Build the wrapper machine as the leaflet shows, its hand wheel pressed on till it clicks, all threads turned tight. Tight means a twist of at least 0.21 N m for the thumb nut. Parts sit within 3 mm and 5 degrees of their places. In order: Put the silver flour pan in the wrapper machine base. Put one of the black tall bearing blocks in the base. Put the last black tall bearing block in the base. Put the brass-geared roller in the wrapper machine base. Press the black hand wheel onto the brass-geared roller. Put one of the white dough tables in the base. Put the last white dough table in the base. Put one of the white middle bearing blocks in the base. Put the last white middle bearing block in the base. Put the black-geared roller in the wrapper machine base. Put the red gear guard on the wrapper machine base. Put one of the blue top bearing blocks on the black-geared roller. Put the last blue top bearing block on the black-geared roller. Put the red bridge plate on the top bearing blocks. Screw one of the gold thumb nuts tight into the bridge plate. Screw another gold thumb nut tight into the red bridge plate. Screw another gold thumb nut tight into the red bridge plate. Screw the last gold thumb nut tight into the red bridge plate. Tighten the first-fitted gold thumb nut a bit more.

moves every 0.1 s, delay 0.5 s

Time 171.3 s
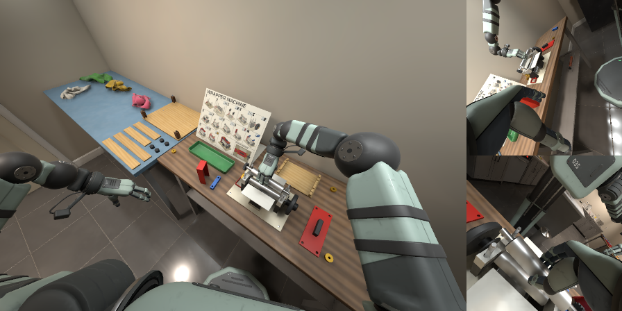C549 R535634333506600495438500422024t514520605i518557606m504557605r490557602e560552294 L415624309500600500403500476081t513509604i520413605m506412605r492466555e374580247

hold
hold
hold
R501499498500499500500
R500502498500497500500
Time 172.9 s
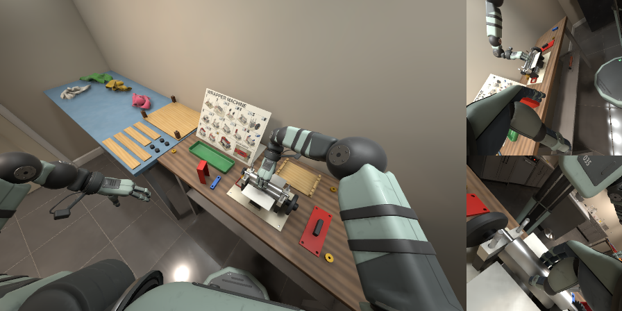C549 R535640333506600497443501418025t513520605i518557606m503557606r489557602e558556295 L415624309500600500403500476081t513509604i520413605m506412605r492466555e374580247

Rt500501500i500500501m500499500r500500501
Rt500499500i500501500m500501500r500501500
R501500499
Rt500501500i500501500m500501500r500501499
R501500499500499500500t500500499i500501500m500501500r500502500
Rt500496499i500504499m500505499r500505500
Rt499494499i500508499m500509499r500508500
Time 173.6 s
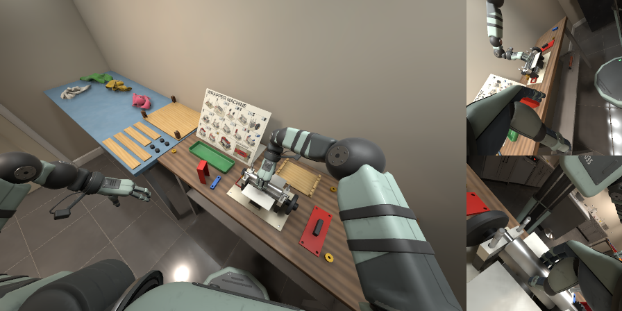C549 R535641333506600497443501418028t513518605i518558606m503558606r490558603e558557296 L415624310500600500403500476081t513509604i520413605m506412605r492466555e374580247

Rt499494500r500508500
Rt500498500i500504500m500504500r500504500
Rm500499500r500501500
Ri500499500m500499500r500499500
Rm500499500
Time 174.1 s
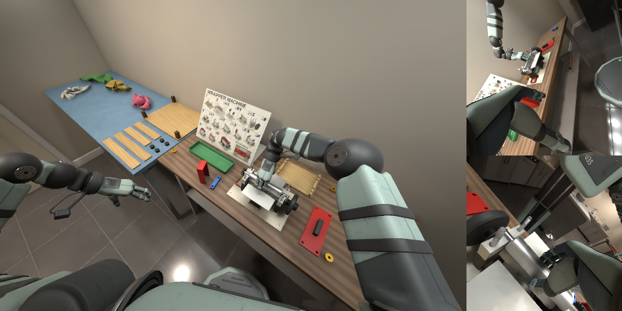C549 R535642333506600497444501417034t513515604i518561606m503562605r489562602e558557296 L415624310500600500403500476081t513509604i520413605m506412605r492466555e374580247

hold
Rt500501500
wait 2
R501496498 L503500501500498500500t500494501i500503500m499504500
R501492498 L508500505500496500500t500493501i500504500m499505500
R501480498 L518501516500490500500i500503500m500505500e499492509
R501469498 L529502528500483500500i500500499m500504500
R505462495500503501500 L538504536500477500500i500498499
R511462490500507501500 L544504542501474500500i500497498
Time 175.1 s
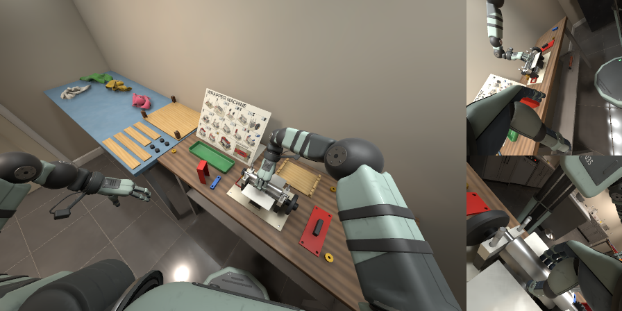C549 R535641333506600497444501417041t513512604i518566605m503566605r489567602e558557296 L415624310500600500403500476081t513509604i520413605m506412605r492466555e374580247

R525472480500514501500 L546504544501473500500t500496500i500494498m500502500
R536485470500521501500 L547504544500472500500t500485501i500499500m500508500r500500498
R546494462501527501500 L547504545500472500500t500501500i500495498m501500500r500500501
R550499458501530501500 L547504545501472500500i500497498m500498500r500500501
R552501456501532501500e571496446 L545504544501473500500i500497498r500500501
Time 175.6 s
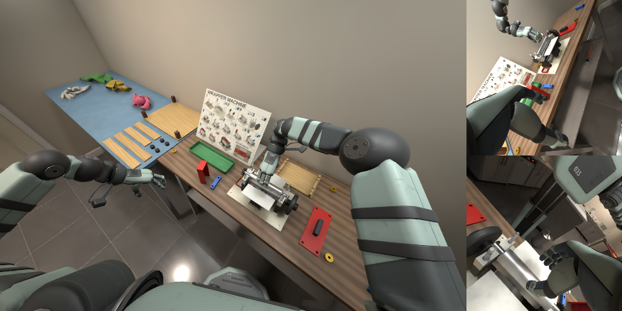C549 R536628332506600497441501419041t513512604i518566605m503566605r489567602e560549293 L428626323500600500413500450069t513502605i520421607m505419605r492466555e375577254

R550501456501531501500e563503440 L541504540501475500500i501498498
R550500455501531500500e556507432 L532503532501480500500i501497498
R549500456501531500500 L522502521501486500500i501497498
R546500458501530501500 L511500510501493500500t500492501i500497499m500504500r500500499
R543500460501528501500e532534427 Lt501478500i499503500m500511499r500500497
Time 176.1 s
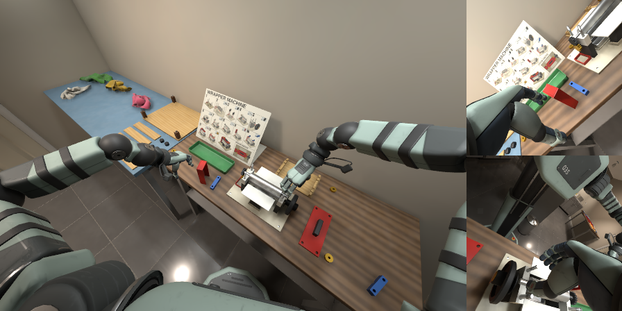C549 R556622315503600496412501453041t513512604i518566605m503566605r489567602e589535275 L452628347500600499448499415067t513500605i519420607m505420605r492466556e384567282

R531500469500521500500e522538445 L499499500t502466497i499511501m500517498
R516500483499511500500e511528473 Lt500508499i501492498m500495500r500500501
R509500493499505499500e506518488 L499501501i501490497
R506500496500504499500e505520491 Li501489497
R505499494500504500500e506529491 Li500495498
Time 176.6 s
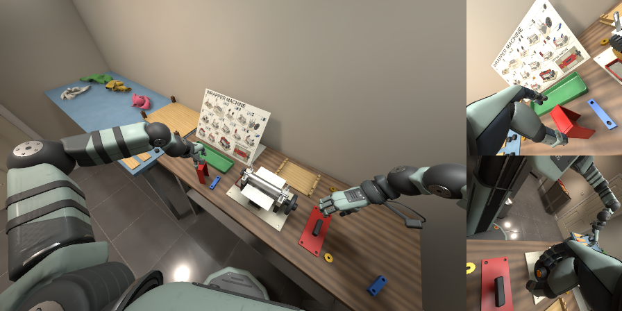C549 R581623293500600499400500508041t513512604i518566605m503566605r489567602e616541238 L465630360501600500472500404064t513498605i520421607m505422605r492466555e401561301

R506499491500504500500e505534493 Li500496498
R507499490500504500500e503530494 Li500496498
R507499491500505500500 Lt500496500i500494498m500502500
R507499493500505500500 Lt500483501i500501500m500508500r500500498
R506500493499504500500 Lt501472498i500507501m500514499
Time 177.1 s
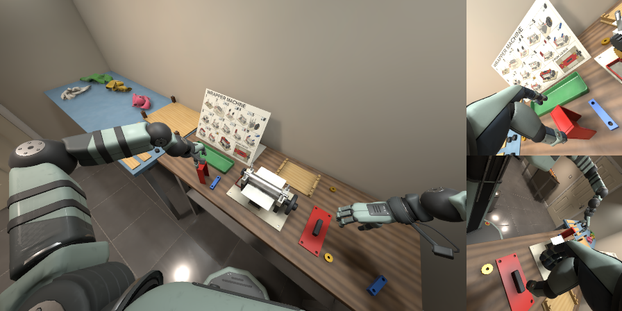C549 R589623286500600499403500526041t513512604i518566605m503566605r489567602e624557220 L465630360501600500472500404067t513500605i520421607m505420605r492466555e402561301

R505500493499504499500 Lt500506499i501496498m500497500r500500501
R505500493500504499500 Li501492497
R505500492500504500500 Li501491497r500500501
R507500491500505500500e499496487 Li501494497
R510499488500507500500e498495482 Li500495498
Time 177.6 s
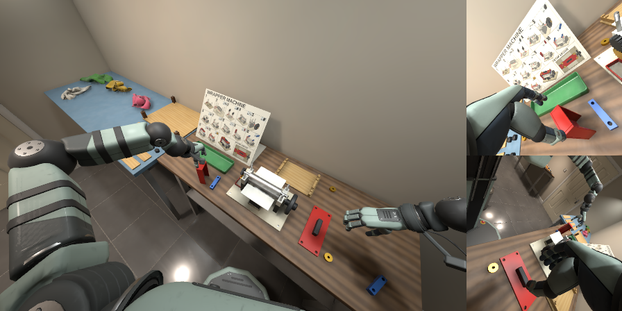C549 R593623283499600499406499534041t513512604i518566605m503566605r489567602e625575216 L465630360501600500472500404055t513492606i519423607m505424605r492466554e402561302

R516499484501510500500e495498474 Li500497498
R521499481501513499500e493501471 Li500501499
R520499482501513499500e494502475 Li500502500
R514499487500509499500e495501484
R507500492500505500500e498500492
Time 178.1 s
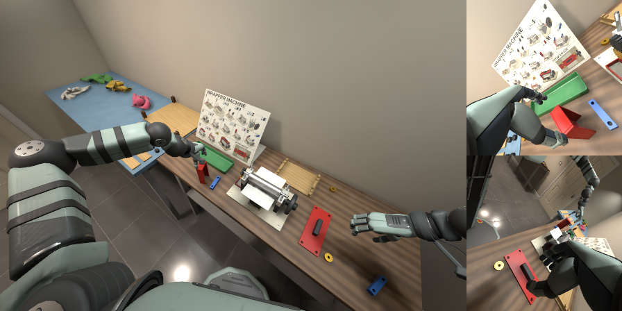C549 R596623279499600499409500542041t513512604i518566605m503566605r489567602e624580212 L465630360501600500472500404069t513501604i520419606m505420605r492466555e402561302

hold
hold
hold
hold
hold
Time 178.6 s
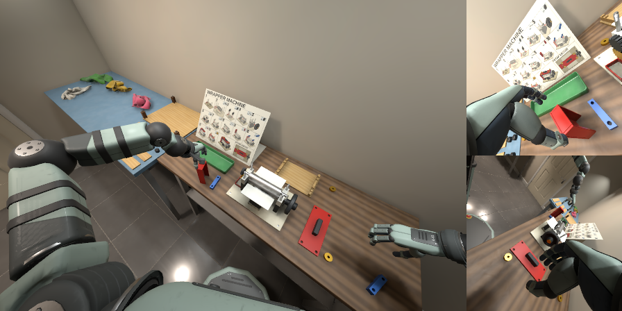C549 R605623272500600500419500558041t513512604i518566605m503566605r489567602e621581200 L465630360501600500472500404070t513502604i520419605m505419605r492466555e402562302

hold
R498499499 L498499499
L497499499
R498499499
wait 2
L499502499500499500500
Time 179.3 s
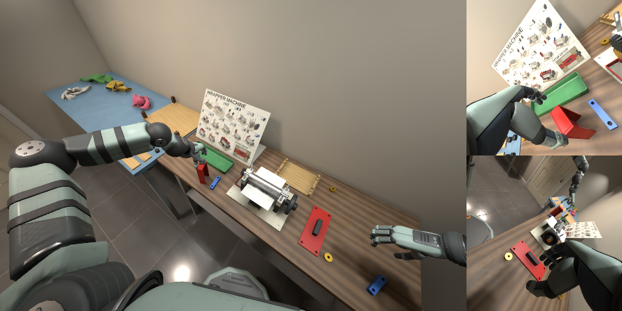C549 R605623271500600500419500559041t513512604i518566605m503566605r489567602e621581199 L465630360501600500472500404070t513502604i520419605m505419605r492466555e402561302

L499505499
L499512498500499500500
L499517498500498500500
L499519498
L499517499
L499512499
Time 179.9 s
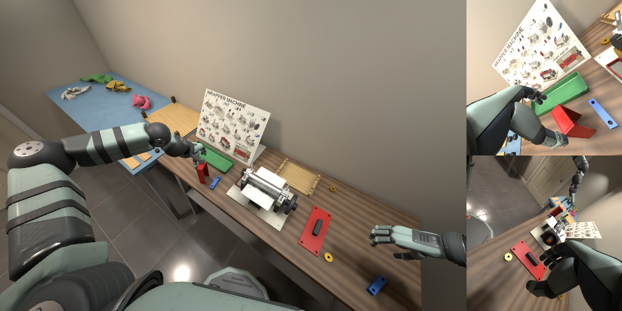C549 R605623271500600500419500559041t513512604i518566605m503566605r489567602e621581198 L464630360501600500473500404070t513502604i520419605m505419605r492466555e401562302

L499506499
hold
L499500499
hold
hold
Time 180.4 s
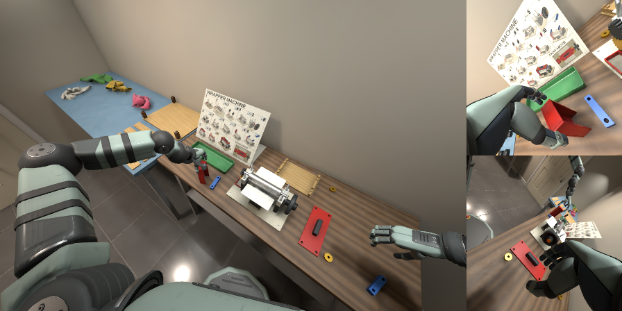C549 R605623271500600500419500559041t513512604i518566605m503566605r489567602e621581198 L464638360500600500475500403070t513502604i520419605m505419605r492466555e402565303

Lt500495500i500503500m500504500
Lt500494500i500505500m500505500
Lt500494500i500505500m500505500
Lt500494500i500505500m500505500
Lt500494500i500505500m500505500
Lt499495500i500505500m500505500
Lt499495500i500505500m500505500
